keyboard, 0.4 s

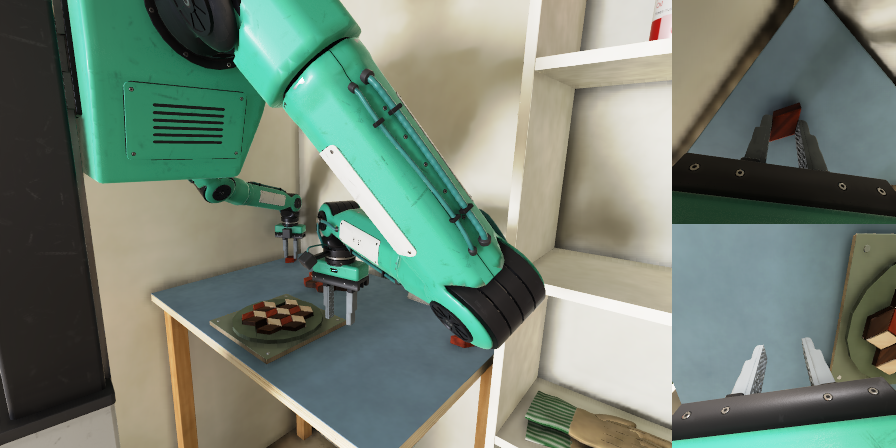R 9 351 720, 0 100 0, -83 0 55, 42. L -176 420 1386, 0 100 0, 97 0 -24, 28. Camera 452, 0 21 98, 100 0 0

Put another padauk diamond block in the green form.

R> d51 f9 w10 k3 q15 j1 L> d4 r37 s57 q4 x28
